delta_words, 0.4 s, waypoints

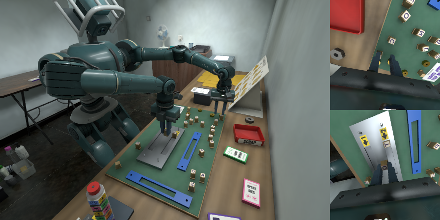R -6 420 536, 0 100 0, 87 0 -50, 16. L 278 439 716, 0 100 0, -96 0 29, 26. Base. Camera 511, -1 51 86, 100 2 0

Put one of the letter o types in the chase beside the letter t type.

R right 32 down 2 away 14 ccw 4 close 16 L right 0 B500500500
